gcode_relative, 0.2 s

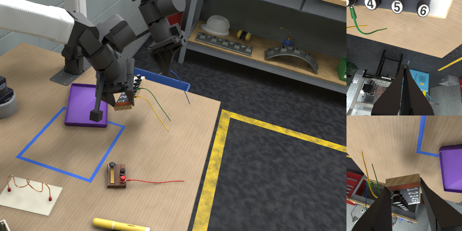R 346 77 113, 22 54 -81, -90 -21 -38, 49. L 403 224 159, 60 1 -80, -10 99 -6, 3. Camera 615 -600 654, -15 78 -60, 93 32 18

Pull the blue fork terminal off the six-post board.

T1 G91 G1 X0.7 Y3.8 Z-9.0 A0.3 B2.7 C-1.2 S39.3
T2 G91 G1 X-8.7 Y-0.6 Z-0.7 A0.5 B0.2 C-3.6 S0.0
